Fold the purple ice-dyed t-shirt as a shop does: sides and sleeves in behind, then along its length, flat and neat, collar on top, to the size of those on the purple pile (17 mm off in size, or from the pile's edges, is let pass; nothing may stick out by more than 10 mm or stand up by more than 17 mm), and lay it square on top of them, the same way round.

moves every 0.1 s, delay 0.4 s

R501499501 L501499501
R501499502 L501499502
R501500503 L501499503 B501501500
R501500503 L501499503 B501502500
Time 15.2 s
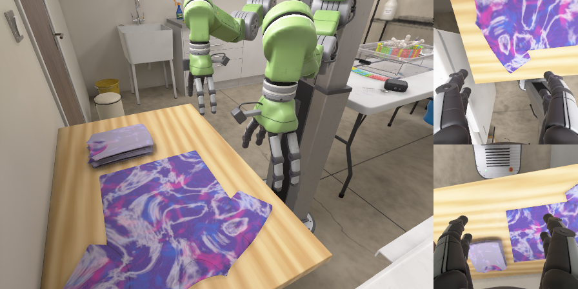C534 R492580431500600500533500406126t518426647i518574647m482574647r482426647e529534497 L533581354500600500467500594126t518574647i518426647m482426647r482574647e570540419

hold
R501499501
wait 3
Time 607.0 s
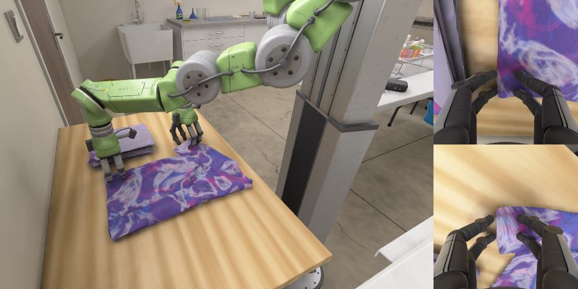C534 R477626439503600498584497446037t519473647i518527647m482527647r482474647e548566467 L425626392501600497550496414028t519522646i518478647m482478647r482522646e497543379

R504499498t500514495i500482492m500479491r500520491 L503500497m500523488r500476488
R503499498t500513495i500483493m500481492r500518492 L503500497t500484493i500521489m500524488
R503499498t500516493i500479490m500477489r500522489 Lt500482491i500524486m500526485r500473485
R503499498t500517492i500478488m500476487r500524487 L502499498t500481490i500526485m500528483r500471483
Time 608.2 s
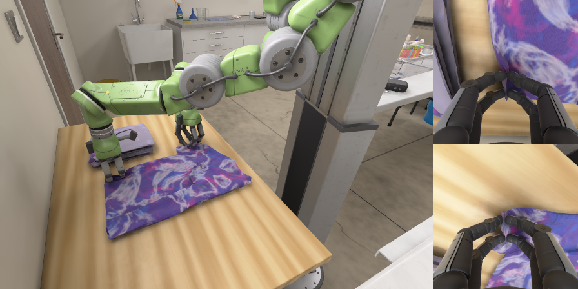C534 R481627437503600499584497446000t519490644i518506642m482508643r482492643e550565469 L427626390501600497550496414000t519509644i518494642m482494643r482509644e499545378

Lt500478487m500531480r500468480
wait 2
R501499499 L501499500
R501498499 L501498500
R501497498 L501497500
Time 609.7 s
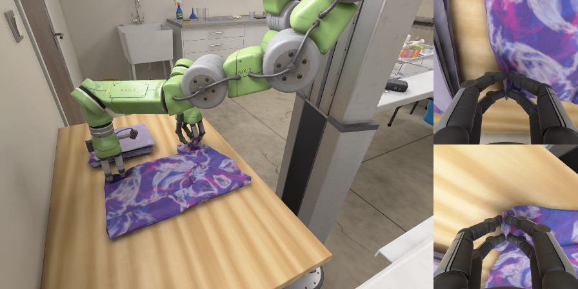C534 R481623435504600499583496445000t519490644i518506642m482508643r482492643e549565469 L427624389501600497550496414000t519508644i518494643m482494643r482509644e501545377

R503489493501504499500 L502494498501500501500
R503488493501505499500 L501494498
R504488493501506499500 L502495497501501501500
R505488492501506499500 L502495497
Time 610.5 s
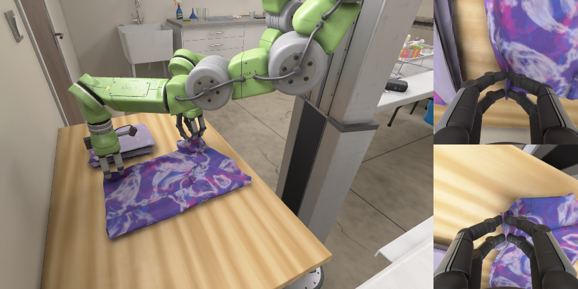C534 R483615431505600501576496435000t518490644i518506642m482508643r482492643e547563468 L428621388500600499550499413000t519508644i518494643m482493643r482509644e503545376

R506490489500506499500 L503495496
R505490489500507499500 L502495496501500501500
R505492490500507498500 L503496496502500501500
R506492489499507498500 L504497496
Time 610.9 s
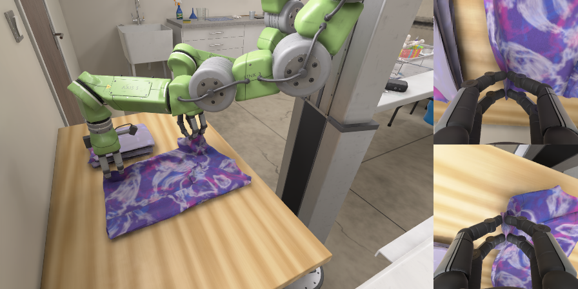C534 R485610427506600502570497428000t518490644i518506642m482508643r482492643e544562468 L428619386499600500549501413000t519508644i518494643m482493643r482509644e504546375

R506493488499507499500 L503496496501501501500
R506494489499507499500e497495498 L503496496502501501500e502502498
R505495489499507499500e497495498 L503497495502501501500e504506496
R505495490499508498500e497496498 L503498495502501501500e504506496
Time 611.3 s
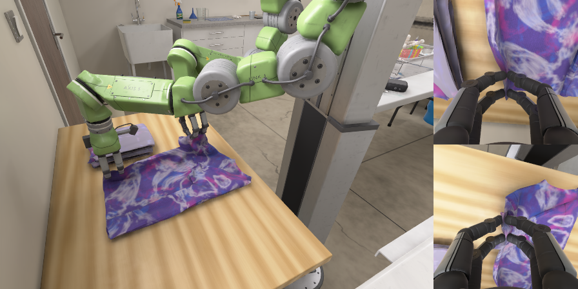C534 R487606422509600501562495422000t518490644i518506642m482508643r482492643e542561467 L429617385498600502549503413000t519508644i518494643m482493643r482509644e506546373

R506497490499508498500e497499498 L504499495502501501500e505505496
R506497489499508499500r500530481e498499498 L503498495502501501500e504502496
R506499489498508499500e498501499 L504499495502501501500e505502496
R506500490498508499500e499502499 L504499495502501501500e505502496
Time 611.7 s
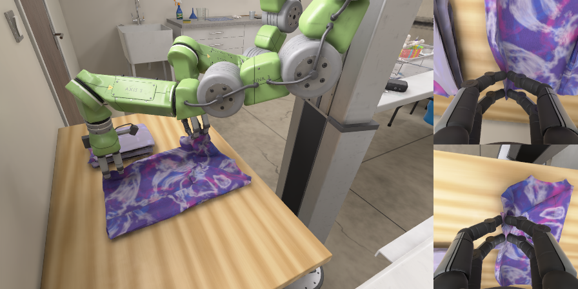C534 R489604418510599499554493416000t518490644i518506642m482508643r482492643e541559466 L430616383497600504548505412000t519508644i518494643m482493643r482509644e508547372

R506501490497508498500e499503500 L504500494502501501500e505503496
R506501491497508499500 L503501494503500501500e505502495
R505502491497508499500 L503501494503500502500
R505503491497507499500 L504501494502501502500
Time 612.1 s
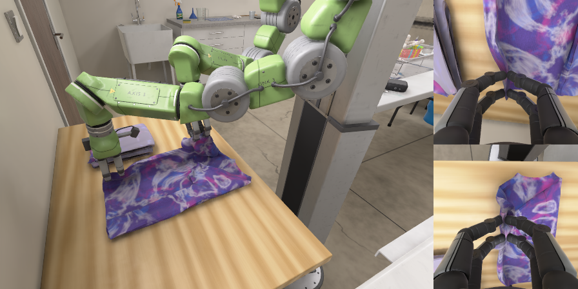C534 R491603413512599495543491410000t518490644i518506642m482508643r482492643e540559465 L431616381495600508546509412000t519508644i518494643m482493643r482509644e511549370

R506504491497507499500 L504501494502501501500
R506504491497507500500 L503501495502501501500
R506505492498507500500 L503502495502500501500
R505505493498506500500 L503502495502500501500
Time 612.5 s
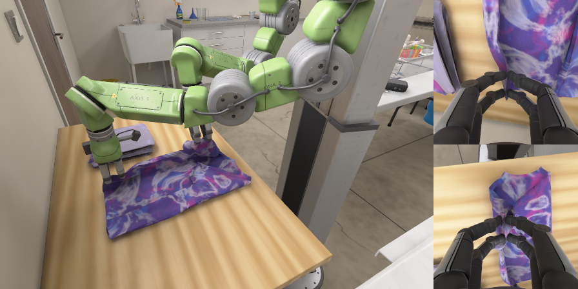C534 R493604409513599491533487407000t518490644i518506642m482508643r482492643e540561466 L432617379494599511545513412000t519508644i518494643m482493643r482509644e513550369

R505504493498505500500 L503502495503500501500
R504504494498505500500 L503502496
R504504494498505500500 L503502497502501501500
R504505495498505500500 L502502497
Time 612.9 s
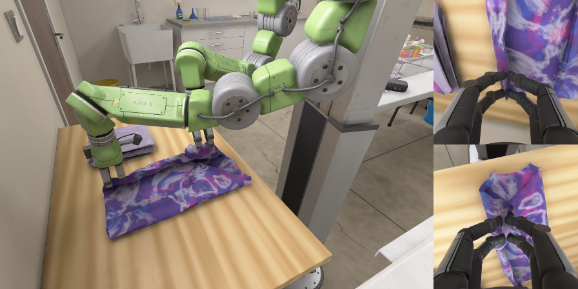C534 R495606405512598486523483404000t518490644i518506642m482508643r482492643e541564466 L433617377492599514545516412000t519508644i518494643m482493643r482509644e515552367

R504504495498504500500 L502502497502500501500
R503504496499503501500 L502502497
R503503496499503501500 L502501498501500501500
R503502497499503501500 L502501498
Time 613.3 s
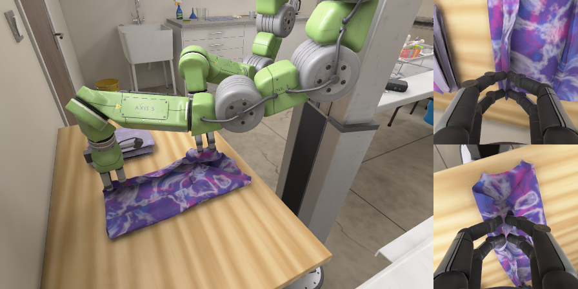C534 R497608403511598483517481403000t518490644i518506642m482508643r482492643e542566467 L434618375491598518544520412000t519508644i518494643m482493643r482509644e517553366

R502501498
hold
R501500500
hold
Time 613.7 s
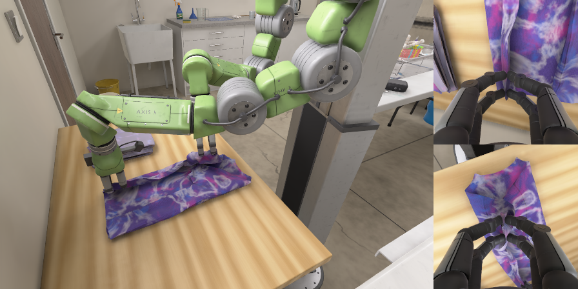C534 R498610401510598480512479403000t518490644i518506642m482508643r482492643e542567468 L435619374490598519543522413000t519508644i518494643m482493643r482509644e518553365

hold
hold
R501500501
hold
R501500501 L501499501
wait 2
L501499500
R501500500500501500500 L501499499501500501500
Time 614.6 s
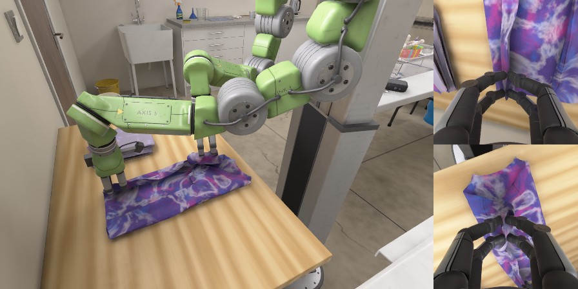C534 R498611401509598480511479403000t518490644i518506642m482508643r482492643e543567469 L435619374490598519543522413000t519508644i518494643m482493643r482509644e518554365

R502501498 L501500499
R502503497499502500500 L502501499
R502504497499503501500 L502501498501500500500
R503503498499503501500 L502501497
R503503497499503501500 L501501497501501501500
R503504497499503501500 L502502498501501501500
